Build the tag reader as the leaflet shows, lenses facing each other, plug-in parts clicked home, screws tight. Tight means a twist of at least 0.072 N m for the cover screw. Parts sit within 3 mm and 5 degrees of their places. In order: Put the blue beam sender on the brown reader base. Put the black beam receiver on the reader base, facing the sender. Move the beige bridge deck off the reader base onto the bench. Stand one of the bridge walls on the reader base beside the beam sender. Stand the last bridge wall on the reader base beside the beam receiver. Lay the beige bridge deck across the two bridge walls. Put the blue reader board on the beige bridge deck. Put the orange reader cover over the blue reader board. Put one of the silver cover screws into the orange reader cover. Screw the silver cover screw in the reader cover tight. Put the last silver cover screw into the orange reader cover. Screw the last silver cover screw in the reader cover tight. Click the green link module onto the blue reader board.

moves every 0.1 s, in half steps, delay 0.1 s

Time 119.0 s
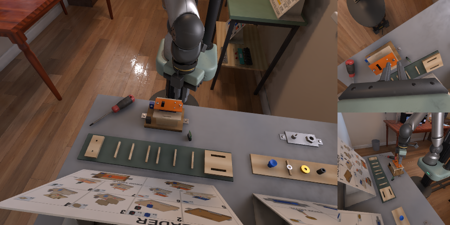C554 R511617352501600497588498452017e486522433

R501520502504476502500
R500514500500494500500
hold
hold
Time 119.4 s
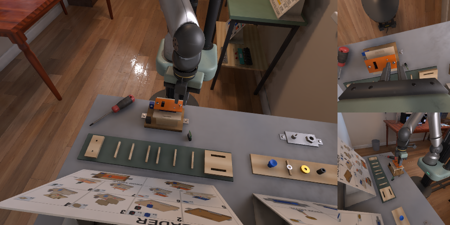C554 R511621352500600500597500475017e481525429

hold
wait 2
R500504500500500500497
R500508500
R503512500
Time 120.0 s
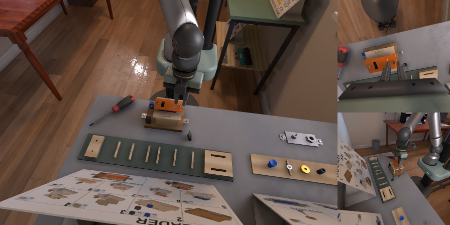C554 R510622352500600500597500475014e481525429

R503514500
R500512500
R500508500
hold
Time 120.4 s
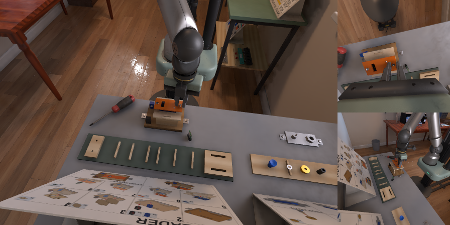C554 R511625352500600500597500475014e480525427

hold
R500500500500500500486
hold
hold
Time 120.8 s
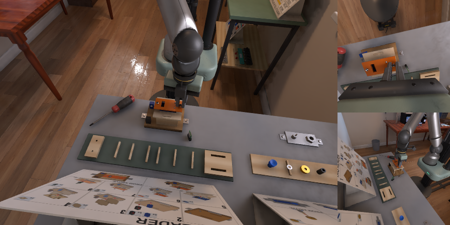C554 R511625352500600500597500475008e480526427

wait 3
R500502500
hold
hold
R500502500500550500500
R500502500500600500500
R500502500501616502500
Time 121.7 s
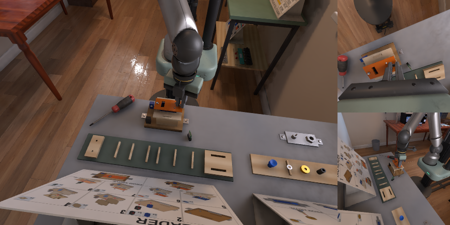C554 R511625352500600500581499442008e485524428

R500502500501616502500
R500502500500616500500
R498502501500616500500
R500502500500616500500
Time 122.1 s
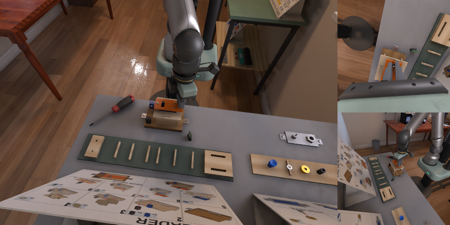C554 R511625352500600499516499401008e491522428

R500502500500616500500
R500502500502616499500
R500502500502618499500
R500502500500616500500
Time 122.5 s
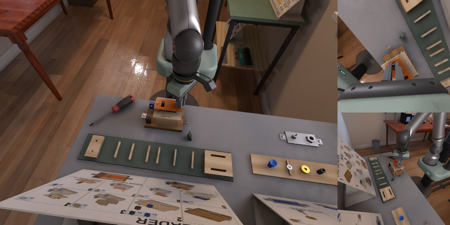C554 R511625352500600500433500426008e497520429

R500502500500616500500e510498500
R500502500502616499500
R500502500502616499500
R500502500500616500500
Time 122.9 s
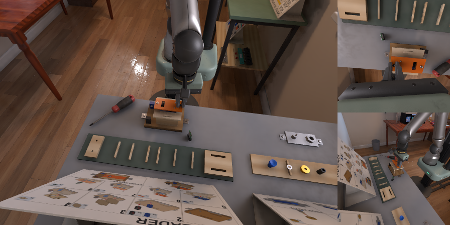C554 R511625352500600500401500517008e501520429

R500502500500618500500
R500502500500616500500
R500500500500616500500
R500500500500616500500
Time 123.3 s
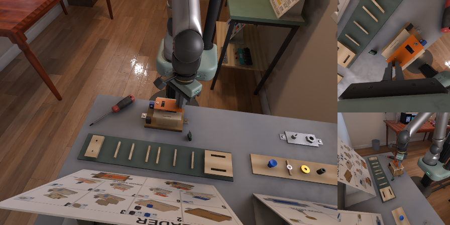C554 R511625352500600500452500588008e505519429

R500502500500616500500
R500500500500616500500
R500500500500616500500
R500500500500616500500
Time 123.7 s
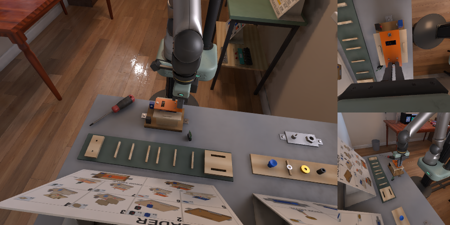C554 R511625352500600500539500592008e507519429

R500500500500616500500
R500500500500616500500e503500500
R500500500500608500500
R500500500500568500500
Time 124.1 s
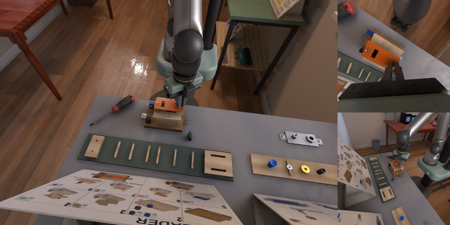C554 R511625352500600500592500539008e508519429

hold
hold
R500500500500500500500
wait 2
R500500500500450500510
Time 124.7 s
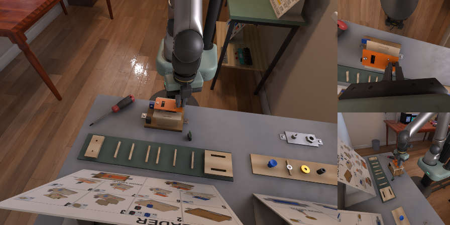C554 R511625352500600500598500520008e509519429

R500500500500400500506
R500500500500386500500
R500500500500384500500
R500500500500382500500
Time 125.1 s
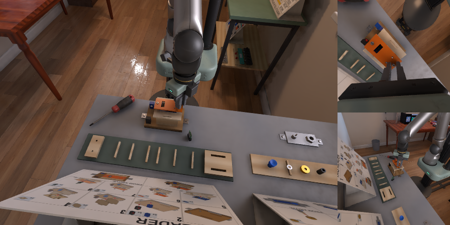C554 R511625352500600500561500579014e508519429

R500500500500384500500
R500502500500384500500
R500502500500384500500
R500500500500384500500
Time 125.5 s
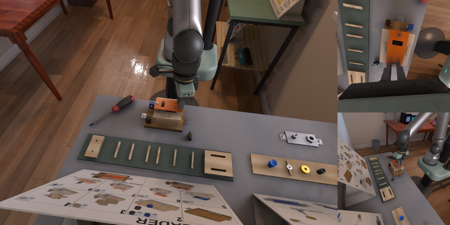C554 R511625352500600500476500597014e506519429

R500500500500384500500e482502499
R500500500500384500500
R500500500500384500500
R500500500500384500500
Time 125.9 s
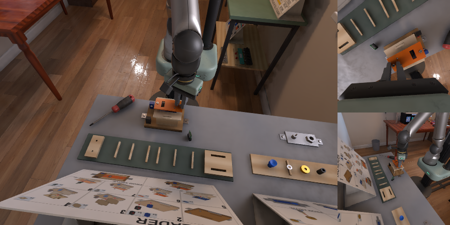C554 R511625352500600500409500542014e502520429

R500500500500384500500
R500500500500384500500
R500500500500384500500
R500500500500384500500e477504500
